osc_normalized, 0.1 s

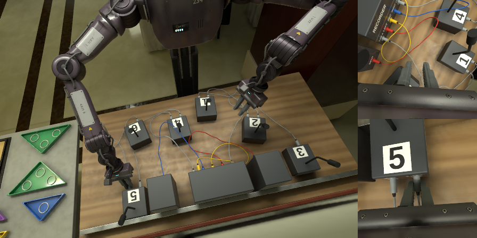R 590 -408 38, 47 12 -88, -1 -99 -14, 12. L 428 136 240, 13 -39 -91, -95 -31 -1, 22. Base. Camera 803 -124 976, -47 1 -88, 19 98 -9

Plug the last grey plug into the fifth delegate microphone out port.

[0.000, 0.000, 0.000, 0.000, 0.000, 0.000, 1.00, 0.000, 0.000, 0.000, 0.000, 0.000, 0.000, 0.60, 0.000, 0.000, 0.000]
